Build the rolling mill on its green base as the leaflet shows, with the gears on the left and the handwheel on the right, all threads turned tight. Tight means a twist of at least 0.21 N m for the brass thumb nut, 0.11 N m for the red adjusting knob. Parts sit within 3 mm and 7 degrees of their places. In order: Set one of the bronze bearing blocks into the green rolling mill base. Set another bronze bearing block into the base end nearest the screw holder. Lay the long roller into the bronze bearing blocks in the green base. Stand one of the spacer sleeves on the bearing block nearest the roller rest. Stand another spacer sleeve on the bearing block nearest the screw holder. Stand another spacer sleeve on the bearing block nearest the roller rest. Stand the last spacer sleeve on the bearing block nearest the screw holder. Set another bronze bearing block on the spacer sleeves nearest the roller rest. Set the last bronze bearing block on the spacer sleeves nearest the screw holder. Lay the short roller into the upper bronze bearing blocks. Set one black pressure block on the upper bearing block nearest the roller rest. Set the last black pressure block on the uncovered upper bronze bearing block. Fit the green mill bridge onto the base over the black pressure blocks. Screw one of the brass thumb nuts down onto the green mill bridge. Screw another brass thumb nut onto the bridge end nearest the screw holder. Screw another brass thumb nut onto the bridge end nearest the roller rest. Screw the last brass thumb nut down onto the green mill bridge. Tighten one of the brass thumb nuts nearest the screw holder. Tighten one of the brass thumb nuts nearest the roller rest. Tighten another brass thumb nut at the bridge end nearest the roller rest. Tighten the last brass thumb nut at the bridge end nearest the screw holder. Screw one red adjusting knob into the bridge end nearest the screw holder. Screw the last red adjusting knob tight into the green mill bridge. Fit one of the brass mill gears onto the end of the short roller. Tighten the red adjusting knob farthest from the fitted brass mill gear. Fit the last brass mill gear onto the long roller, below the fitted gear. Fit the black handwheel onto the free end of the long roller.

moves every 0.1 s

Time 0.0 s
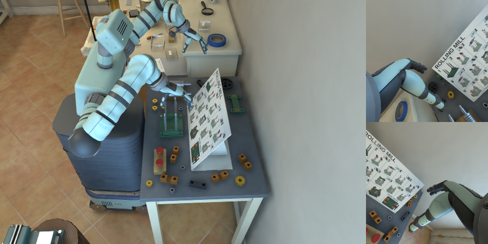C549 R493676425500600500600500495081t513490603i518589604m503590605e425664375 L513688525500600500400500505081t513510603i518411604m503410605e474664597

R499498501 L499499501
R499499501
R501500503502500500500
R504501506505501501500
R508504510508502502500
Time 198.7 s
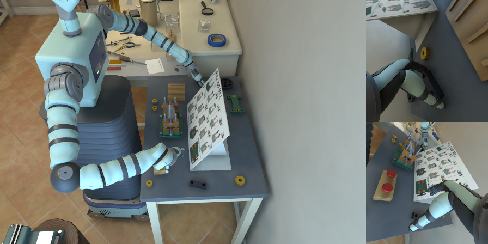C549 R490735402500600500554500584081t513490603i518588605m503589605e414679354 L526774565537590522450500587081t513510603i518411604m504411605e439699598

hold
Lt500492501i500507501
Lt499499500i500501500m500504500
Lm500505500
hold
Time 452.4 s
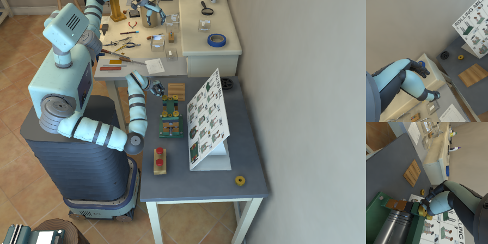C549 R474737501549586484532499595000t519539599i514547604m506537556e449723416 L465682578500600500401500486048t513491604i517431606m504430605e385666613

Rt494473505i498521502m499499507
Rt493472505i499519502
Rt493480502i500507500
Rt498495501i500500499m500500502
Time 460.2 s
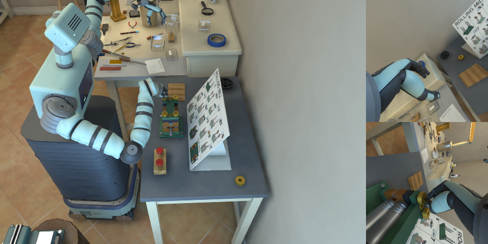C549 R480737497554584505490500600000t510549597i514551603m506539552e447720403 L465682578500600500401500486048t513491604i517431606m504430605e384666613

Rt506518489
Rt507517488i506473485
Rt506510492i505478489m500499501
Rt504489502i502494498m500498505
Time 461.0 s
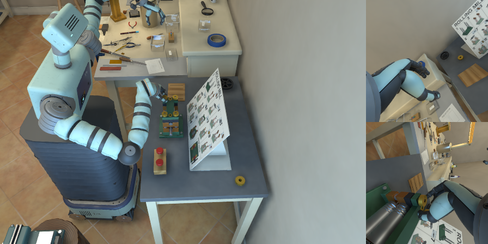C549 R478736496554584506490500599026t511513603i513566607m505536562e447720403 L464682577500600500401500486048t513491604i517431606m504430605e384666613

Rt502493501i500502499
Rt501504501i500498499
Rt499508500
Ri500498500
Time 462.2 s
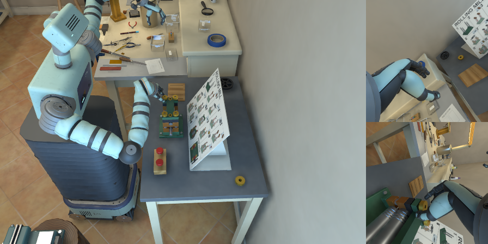C549 R475737498553585506488500599023t513515605i513564606m505537563e447720404 L465682578500600500401500486048t513491604i517431606m504430605e384666613

hold
hold
R500499499
R502499499500501500500
hold
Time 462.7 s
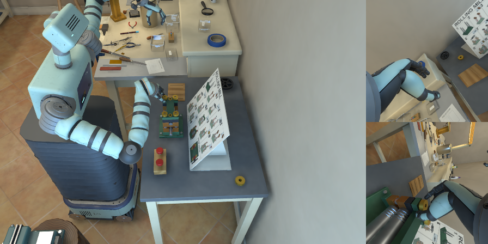C549 R475737498553585506489500599023t513515605i513564606m505537563e447720404 L465682578500600500401500486048t513491604i517431606m504430605e384666613

hold
Rt500501500i500497500
Rt500505500i500494500
Ri500493500
Rt500505500i500493500
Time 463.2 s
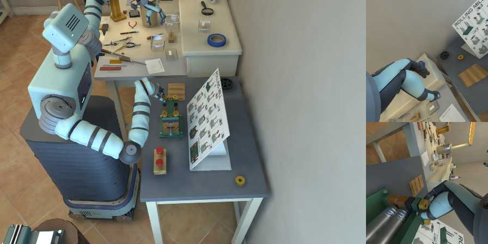C549 R476737498553585506489500599016t513519605i513559606m505537563e447720404 L465682578500600500401500486048t513491604i517431606m504430605e384666613

Rt500505500
Rt500505500i500498499
Rt500503499i500493498
Rt502518494i503478492m500500498
Rt503531486i506466484m500500497
R499498499t504537481i508461478
R499498499m500500497
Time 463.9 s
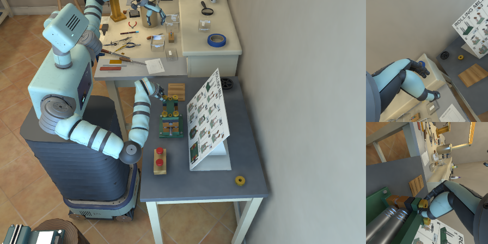C549 R476737498553585506489500599011t513523604i513556605m506537559e447720404 L465682578500600500401500486048t513491604i517431606m504430605e384666613

hold
Rm500500497
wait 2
R499498500500508500500m500500497
R499498501500516500500
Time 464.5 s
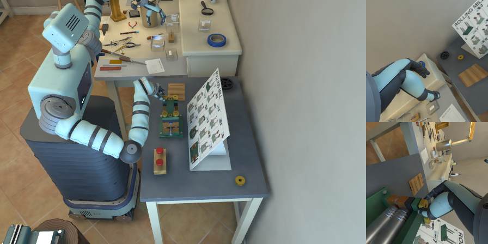C549 R476737498553585501497500600011t512523604i513556605m506537555e448720405 L465682578500600500401500486048t513491604i517431606m504430605e384666613

R500498501500518500500
R501498501500519500500
R502498500500519500500m500501499
R502498499500518499500
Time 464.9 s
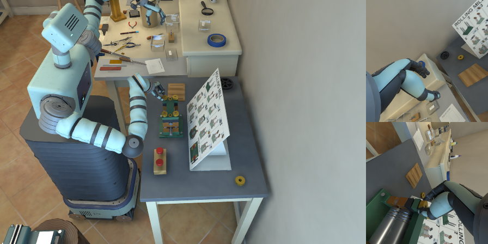C549 R475737499551585487525500597010t512523604i514554605m506537554e449719411 L465682578500600500401500486048t513491604i517431606m504430605e384666613

R502498499500511499500
hold
R503498497t507537481i506466480m500500499
hold
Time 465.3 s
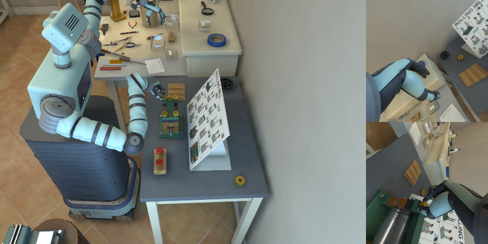C549 R474736499550585484530500595005t518527603i514552605m506538553e450719413 L465682578500600500401500486048t513491604i517431606m504430605e384665613

R500499498500500500500t501533483i506466479
Rt497529485
Rt499529484i506468480
hold
Rt500529485
Rt498523489i504475486m500500502
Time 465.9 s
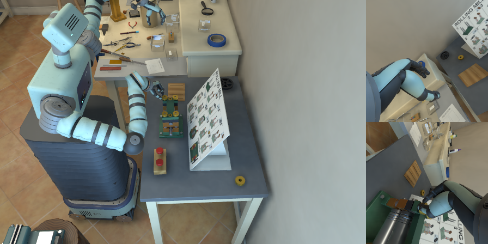C549 R474736500550585485530500595002t518529603i514550604m506538552e450719414 L465682578500600500401500486048t513491604i517431606m504430605e385665613

Rt496506498i501493497m500499505
Rt495489502i499510501m500499506
Rt494486502i498514501m500500505
Rt493483502i498515501m499500505
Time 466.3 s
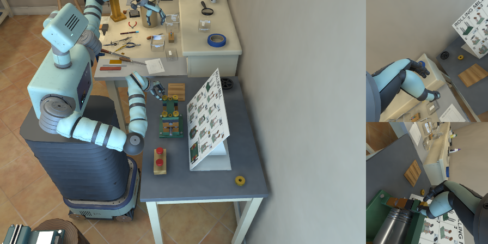C549 R475736499550585484530500595013t516522604i514557605m506537558e450719413 L465682578500600500401500486048t513491604i517431606m504430605e385665613

Rt495489500i499509500m499500504
Rt499497500i500502500m500500503
Rt501501500
Ri500498500
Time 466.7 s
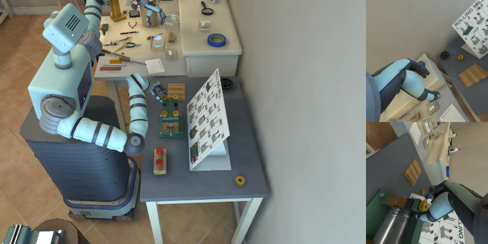C549 R475737499550585484530500595025t512513605i513565605m505537562e450719413 L465682578500600500401500486048t513491604i517431606m504430605e384666613

Rt501502500
hold
hold
R501483496500500499500
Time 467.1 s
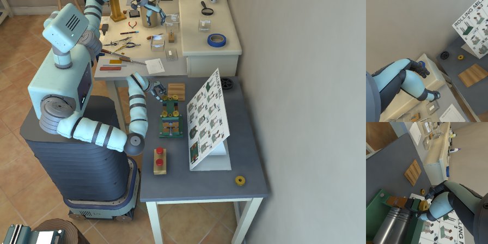C549 R475737499550585484530500595023t513515605i513564605m505537562e450719413 L465682578500600500401500486048t513491604i517431606m504430605e384666613

R503469488501497498500
R504475469501489497500
R505488451501481496500
R505495448500482499500
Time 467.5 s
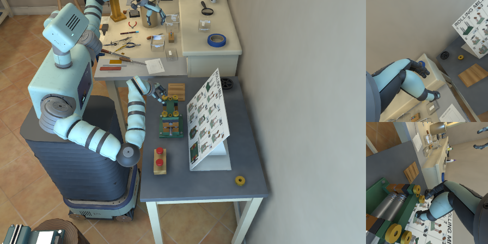C549 R478727484556583496511497599023t513515605i513564605m505537562e447715398 L465682578500600500401500486048t513491604i517431606m504430605e384666613

R503497455498488502500
R501501467497492502500e483499470
R499505476498494501500e485505479
R498506486500497501500
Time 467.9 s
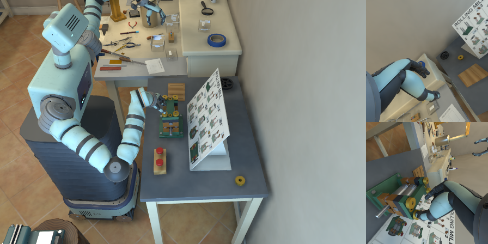C549 R478729471554584500499500600023t513515605i513564605m505537562e439715383 L465682578500600500401500486048t513491604i517431606m504430605e384666613

R499505494
R499503498
hold
R499499499
hold
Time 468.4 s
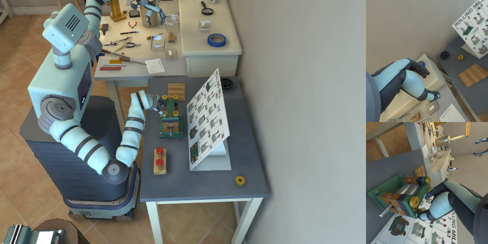C549 R478730470554584501499500600023t513515605i513564605m505537562e438716381 L465682578500600500401500486048t513491604i517431606m504430605e384666613

R499500499
R498508500
R497515500
R497513500
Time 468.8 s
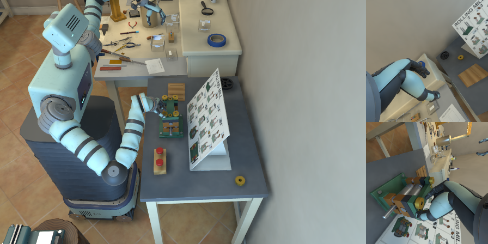C549 R478735470553585500499500600023t513515605i513564605m505537562e436719381 L465682578500600500401500486048t513491604i517431606m504430605e384666613

R498508500
R499503499
R499500499
hold
hold
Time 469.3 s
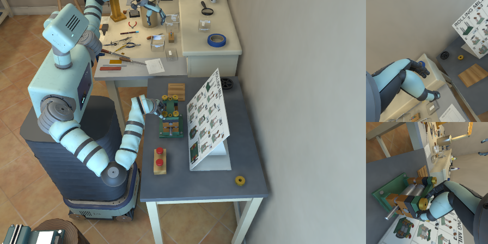C549 R477737470554584500499500600023t513515605i513564605m505537562e436721381 L465682578500600500401500486048t513491604i517431606m504430605e384666613

R499499498500486500500
R499498497500472500500e496497494
R500498496500468500500
R500499496500468500500
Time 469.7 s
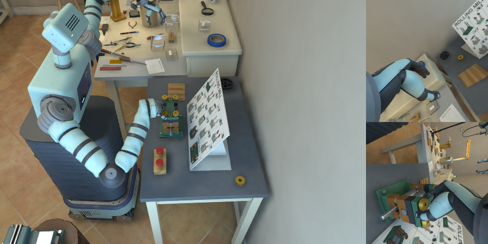C549 R477737470550585518466500594023t513515605i513564605m505537562e435720379 L465682577500600500401500486048t513491604i517431606m504430605e384665613

R501498497500468500500
R501498498500470500500
R500498499501482500500
R499498500501494499500
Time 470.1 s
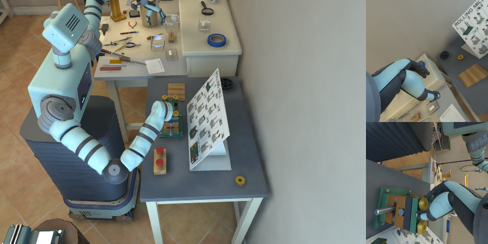C549 R478737470539585537432499574023t513515605i513564605m505537562e438718382 L465682578500600500401500486048t513491604i517431606m504430605e384666613

hold
hold
hold
hold
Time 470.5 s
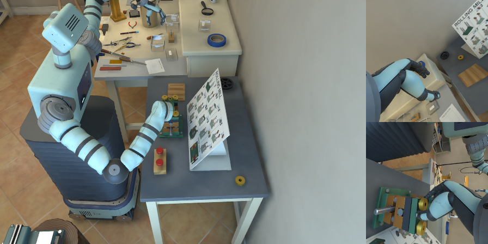C549 R478737470539584537432500573023t513515605i513564605m505537562e438718382 L465682577500600500401500486048t513491604i517431606m504430605e384666613

R499499499
R499500499499500500500
hold
hold
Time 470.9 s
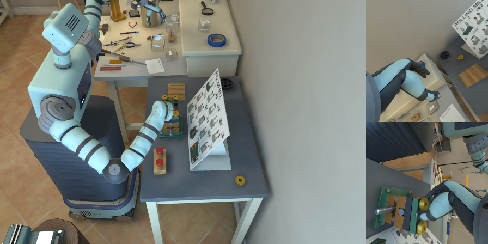C549 R478737470539585536432501573023t513515605i513564605m505537562e438718382 L465682578500600500401500486048t513491604i517431606m504430605e384666613

R497498500500500501500
R496498501
hold
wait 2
Rt500505500i500495500
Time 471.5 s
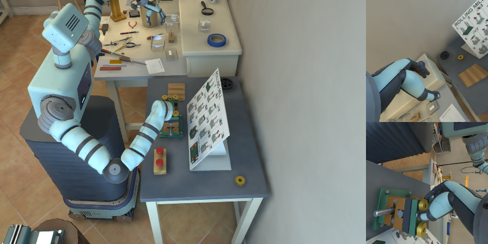C549 R477737470538585536432500573023t513515605i513564605m505537562e438718382 L465682578500600500401500486048t513491604i517431606m504430605e384666613

hold
Rt500505500i500495500
Rt500505500i500495500
Rt500502500i500495500
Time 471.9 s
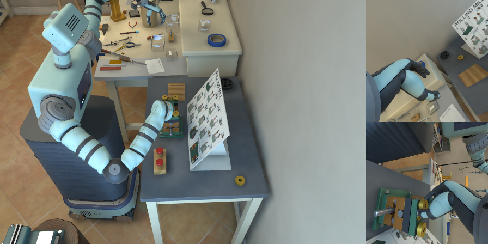C549 R477737470538585536432500573015t513520605i513558605m505537562e438718382 L465682578500600500401500486048t513491604i517431606m504430605e384666613

Rt500500499i500495500
Rt500509498i501492498
Rt502524492i503479492m500500498
Rt504536484i506468483m500500497
R499498499t505539481i507466480
Ri507465480m500500497
hold
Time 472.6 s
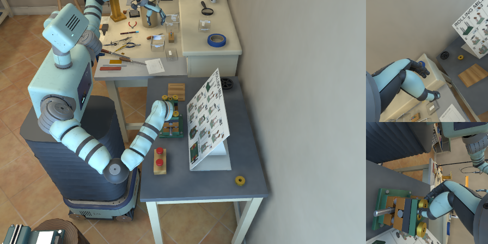C549 R477737470538585536432500573011t513522604i513555605m506537559e438718382 L465682578500600500401500486048t513491604i517431606m504430605e384666613

Rm500500497
hold
hold
Rm500500498
hold
R498497499
Rm500500498
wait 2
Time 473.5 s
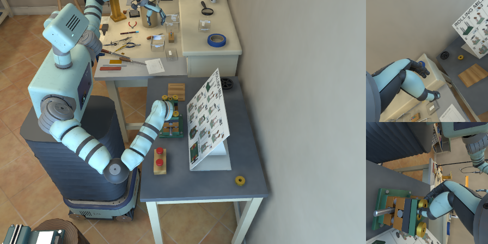C549 R477737470538585536432500573011t513522604i513555605m506537554e438718382 L465682578500600500401500486048t513491604i517431606m504430605e384666613

R498498499501507500500
R497498500501514500500
R497497500500516500500
R498497500500516500500
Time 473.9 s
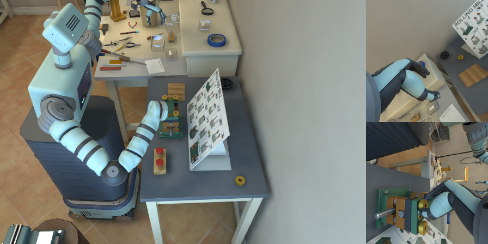C549 R477737470544585530445499583011t511522604i514554605m506537553e436718380 L465682577500600500401500486048t513491604i517431606m504430605e384666613

R498497500500517499500e496503497
R498497500500516499500
R499497500500510500500
Rt511539480i505467481m500501499
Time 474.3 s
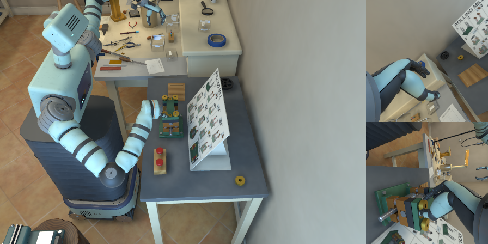C549 R477737471549585520463499593011t508521604i515554605m506537553e435719379 L465682578500600500401500486048t513491604i517431606m504430605e384666613

R499497499500501499500
hold
hold
R501498501500507500500
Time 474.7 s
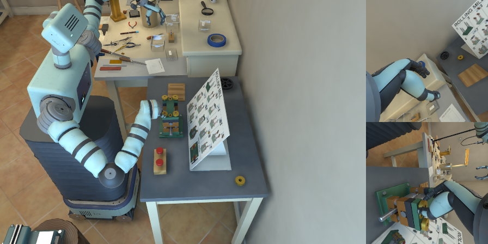C549 R476737470549585520464499593010t513523604i514554605m506538552e435719379 L465682577500600500401500486048t513491604i517431606m504430605e384665613

R501498501500513500500
R501498501500510500500
hold
hold
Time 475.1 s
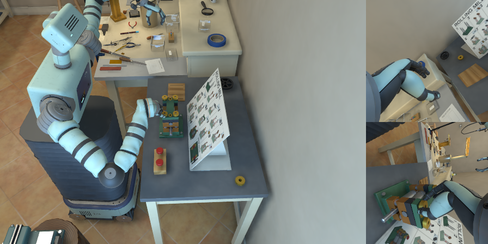C549 R476737470551585513476499597010t512523604i515553605m506538552e435719379 L465682577500600500401500486048t513491604i517431606m504430605e384665613

R502498500500507499500
R501498501499513499500
R503498501499510499500t503536481i505467481
R505499500500504500500t499530483
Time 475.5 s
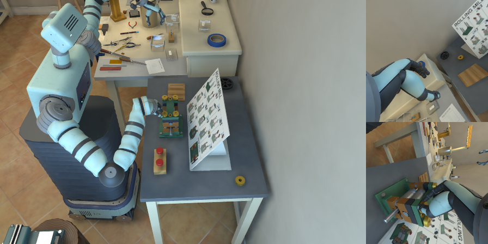C549 R475736471552585507488500599004t519528603i515552604m506538552e435718379 L464682577500600500401500486048t513491604i517431606m504430605e384665613

hold
hold
R500499499500500500500
hold
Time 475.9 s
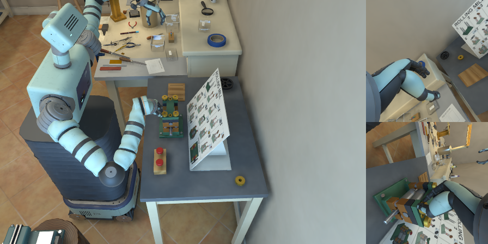C549 R475737471552585507488499599003t520529603i514551604m506538552e435719379 L465682578500600500401500486048t513491604i517431606m504430605e384665613

R501499499
hold
R499498499500500500500
hold
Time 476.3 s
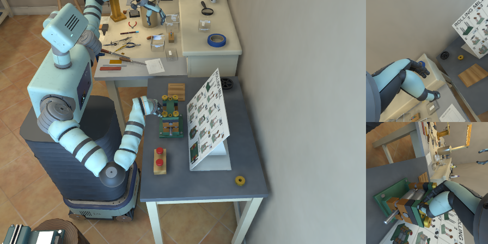C549 R475737471552585507488499599003t519529603i514550604m506538552e435719379 L465682578500600500401500486048t513491604i517431606m504430605e384665613

hold
hold
R498498499
hold
R499498499
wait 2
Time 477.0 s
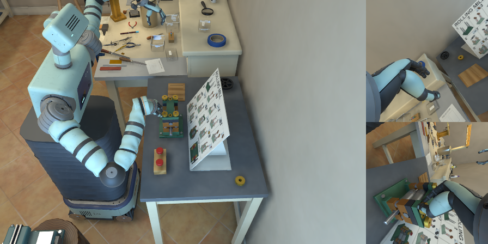C549 R475737471552585507488499599002t519529603i514550604m506538552e435719379 L465682578500600500401500486048t513491604i517431606m504430605e384666613

Rt499527486i505472484m500500501
Rt496514495i502485494m500500502
Rt494494501i500504500m500500505
Rt494486502i499513501m500499505
Rt494484501i500515501
Rt495486501m500500502
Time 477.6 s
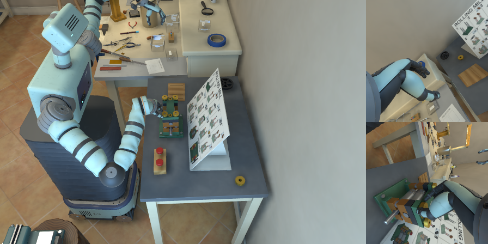C549 R475736471552585507488499599018t514519604i513561605m506537558e435718379 L465682577500600500401500486048t513491604i517431606m504430605e384665613

Rt498494500i500503500m499500505
Rt499500500
Rt501502500
Rm500500501
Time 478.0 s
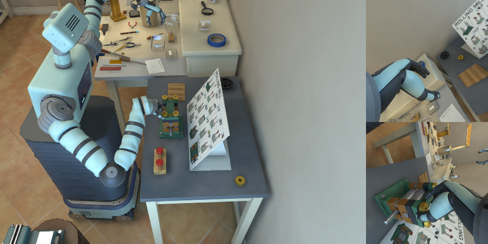C549 R475737471552585507488499599024t512514604i513564605m505537562e435718379 L465682578500600500401500486048t513491604i517431606m504430605e384666613

hold
Rt500501500
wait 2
R504499497500485498500
R510499495500469498500e501498499
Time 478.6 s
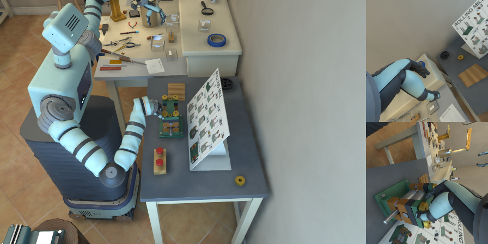C549 R476737471552585512479500598023t513515604i513564605m505537562e435718378 L465682578500600500401500486048t513491604i517431606m504430605e384666613

R511499494500465499500e505499506
R508498495500464499500e510499512
R504498497500463499500
R501498498500466499500
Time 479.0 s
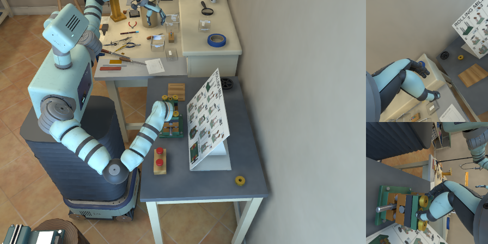C549 R479737470539584537430500572024t513515604i513565605m505537562e439717383 L465682577500600500401500486048t513491604i517431606m504430605e384666613

R499498499501479500500i500498500
hold
hold
Ri500498501
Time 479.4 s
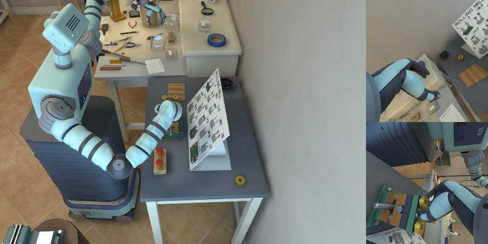C549 R479737470531584545418500557023t513515604i513564605m505537562e441716386 L465682578500600500401500486048t513491604i517431606m504430605e384666613

hold
R496499500499500500500
R494499500498499500500i500498500
R495499499i500499499
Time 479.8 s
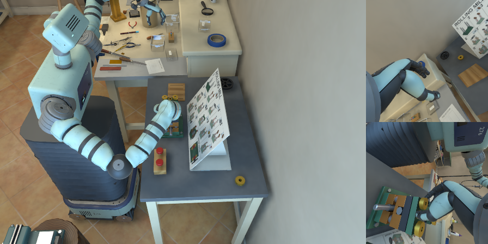C549 R478737470531585543418501557023t513515604i513563606m505537562e441716386 L465682578500600500401500486048t513491604i517431606m504430605e384666613

Ri500500499
hold
Ri500501500
Rt500503500i500498500
Rt500505500i500496500
Ri500496500
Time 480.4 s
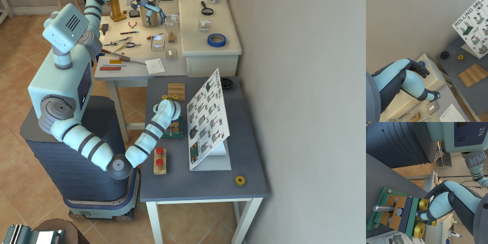C549 R478737470530585543418501557021t513516604i513562605m505537562e441716385 L465682578500600500401500486048t513491604i517431606m504430605e384666613

Rt500504500i500496500
Rt500504500i500496500
Rt500504500i500501500
Rt500501500
Rt501513496i502485496m500500499
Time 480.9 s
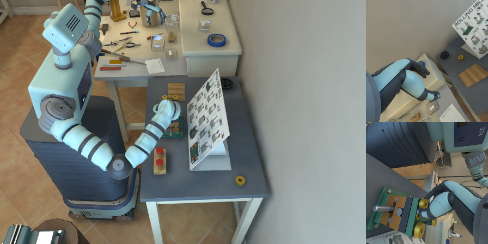C549 R478737470530585543418501557015t513521605i513560605m505537562e441716385 L465682578500600500401500486048t513491604i517431606m504430605e384666613

Rt503527489i504471489m500500497
Rt504536482i506463481
Rm500500497
Rt504535482m500500497
